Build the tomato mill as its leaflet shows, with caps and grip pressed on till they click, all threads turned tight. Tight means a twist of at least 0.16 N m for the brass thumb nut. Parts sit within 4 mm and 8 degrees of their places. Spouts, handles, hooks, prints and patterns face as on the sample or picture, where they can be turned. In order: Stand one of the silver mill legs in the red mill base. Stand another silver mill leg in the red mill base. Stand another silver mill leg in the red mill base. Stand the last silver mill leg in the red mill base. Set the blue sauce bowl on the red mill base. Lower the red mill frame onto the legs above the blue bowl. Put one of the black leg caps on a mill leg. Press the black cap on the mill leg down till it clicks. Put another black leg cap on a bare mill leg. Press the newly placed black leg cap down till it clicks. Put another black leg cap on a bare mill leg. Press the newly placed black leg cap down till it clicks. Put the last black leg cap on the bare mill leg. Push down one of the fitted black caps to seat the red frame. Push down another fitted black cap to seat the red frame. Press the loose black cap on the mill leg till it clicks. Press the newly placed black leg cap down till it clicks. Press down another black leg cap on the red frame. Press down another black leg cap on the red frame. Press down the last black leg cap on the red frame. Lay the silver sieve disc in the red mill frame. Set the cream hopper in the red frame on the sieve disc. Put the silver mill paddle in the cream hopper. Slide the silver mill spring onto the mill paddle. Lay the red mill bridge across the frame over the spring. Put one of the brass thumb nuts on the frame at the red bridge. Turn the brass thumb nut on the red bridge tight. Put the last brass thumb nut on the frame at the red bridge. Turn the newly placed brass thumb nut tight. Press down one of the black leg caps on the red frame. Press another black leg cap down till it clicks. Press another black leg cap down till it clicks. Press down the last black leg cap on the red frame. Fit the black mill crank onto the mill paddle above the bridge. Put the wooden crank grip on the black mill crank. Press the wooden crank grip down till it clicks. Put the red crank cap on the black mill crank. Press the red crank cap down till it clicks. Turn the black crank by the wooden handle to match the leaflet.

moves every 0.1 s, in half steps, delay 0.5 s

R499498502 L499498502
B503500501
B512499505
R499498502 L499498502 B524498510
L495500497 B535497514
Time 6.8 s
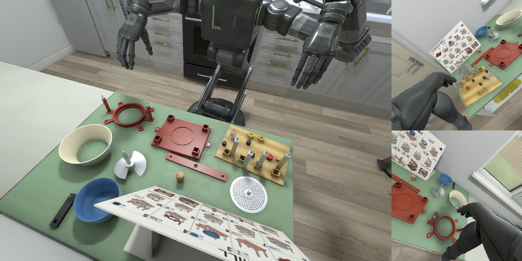C550 R451581401500600500454500411096t515488623i521606624m504606625r487607622l472604602e427566486 L581573371500600500546500589096t515512623i521394624m504394625r487393622l472396602e648571421

B545496517
B552496520
B557496523
B559496524
B558496523
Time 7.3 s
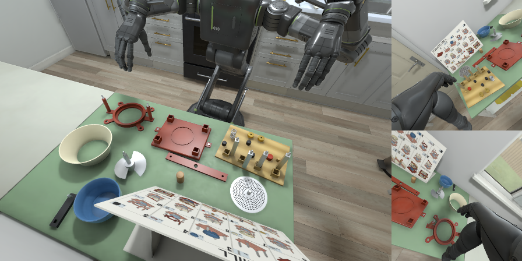C550 R450580395500600500456500410096t515488623i521606624m504606625r487607622l472604602e425566480 L581572367500600500545500590096t515512623i521394624m504394625r487393622l472396602e647571419

B554496521
B547496518
B539497516
B528498512
B516499507
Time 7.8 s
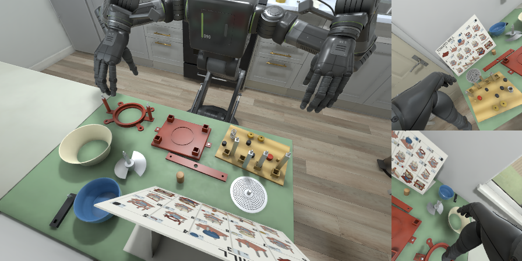C550 R445581362500600501463500407096t515488623i521606624m504606625r487607622l472604602e415566448 L577573345500600500537500593096t515512623i521394624m504394625r487393622l472396602e640571403

hold
hold
hold
hold
hold
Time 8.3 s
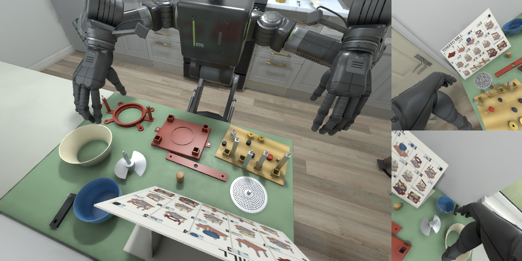C550 R444581338500600501468501405096t515488623i521606624m504606625r487607622l472604602e408565420 L576573329500600500532500595096t515512623i521394624m504394625r487393622l472396602e636571390

hold
hold
hold
hold
R499498502
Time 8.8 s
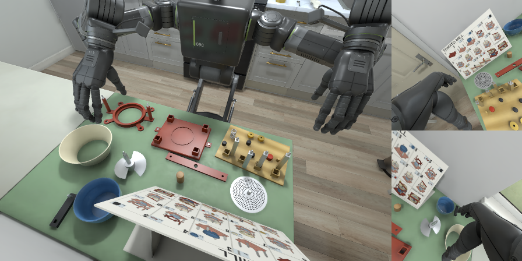C550 R444581338500600500468500405096t515488623i521606624m504606625r487607622l472604602e407565418 L577573329500600500532500595096t515512623i521394624m504394625r487393622l472396602e636571389

R501500503501500498500
R504502505501498494500
R509504508502496492500e494498506
R512506512503496488500e493494508
R517506515504496486500e492492509
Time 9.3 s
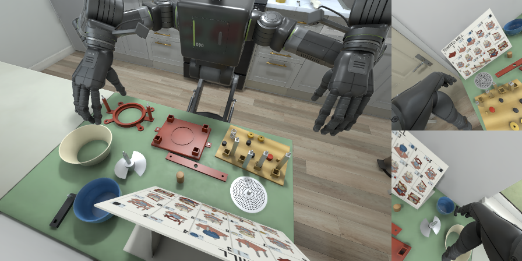C550 R444581338500600500468500405096t515488623i521606624m504606625r487607622l472604602e407566418 L577573329500600500532500595096t515512623i521394624m504394625r487393622l472396602e636571388

R520506517504496481500e488494512
R525508520506494478500e487494513
R528508524507494474500e485494517
R533506527509496470500e484492519
R534506532512498465500e483492520
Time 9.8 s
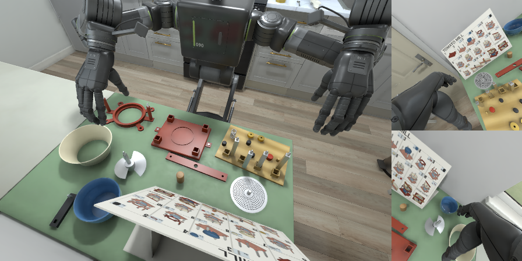C550 R446582339506600502470504405096t515488623i521606624m504606625r487607622l472604602e407565418 L577573328500600500532500595096t515512623i521394624m504394625r487393622l472396602e636571388

R537502536514498462500e482492522
R537496539514498457500e479492527
R540492543515500455500e478490529
R540488543520504451500e480490530
R540478545522506448500e479492532
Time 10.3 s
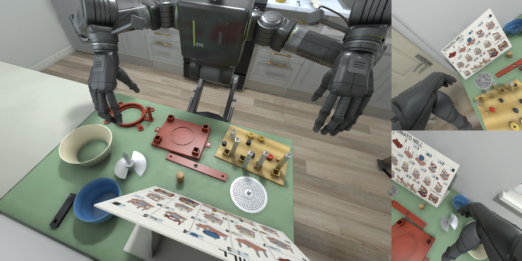C550 R454584344526596509476515404096t515488623i521606624m504606625r487607622l472604602e403564422 L577573329500600500532500595096t515512623i521394624m504394625r487393622l472396602e636571388

R540470545525510443500e479490534 L499498502
R536464545526512441500e478492536
R530452539528516438500e478490540
R524446538533520433500e478494540
R515436530536522433500e479492543
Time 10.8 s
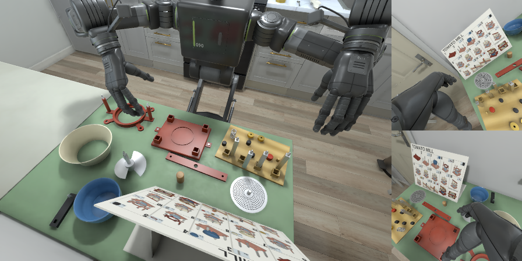C550 R465582354559578521485536408096t515488623i521606624m504606625r487607622l472604602e398561429 L577573328500600500532500595096t515512623i521394624m504394625r487393622l472396602e636571388

R505428522538526429500e479492546
R493424512541528429500e480492549
R479424504543532428500e482494550
R465424496547534426500e483498548
R450426486551538423500e482502552
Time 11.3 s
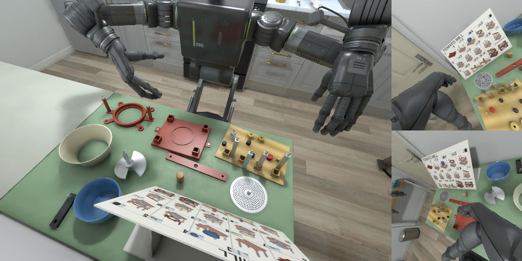C550 R475570363591533524499561421096t515488623i521606624m504606625r487607622l472604602e393559438 L577573328500600500532500595096t515512623i521394624m504394625r487393622l472396602e636571388

R434430474557542417500e486504547
R416430461564546410500e487496553
R396436452571552401500e490496548
R378444450577556395500
R368464456578556393500
